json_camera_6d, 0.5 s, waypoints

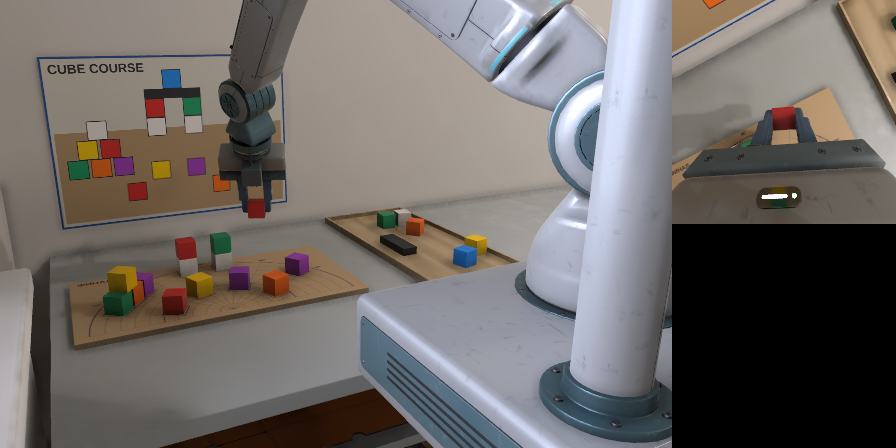R -144 -36 1073, -2 73 68, 100 -2 5, 29. Base. Camera 382, -1 -96 -29
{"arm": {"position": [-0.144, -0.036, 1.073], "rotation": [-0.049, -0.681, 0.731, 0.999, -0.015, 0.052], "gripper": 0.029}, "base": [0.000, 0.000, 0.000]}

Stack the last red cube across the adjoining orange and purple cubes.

{"arm": {"position": [-0.276, -0.006, 0.930], "rotation": [0.105, -0.674, 0.731, 0.993, 0.030, -0.115], "gripper": 0.000}, "base": [0.000, 0.000, 0.000]}
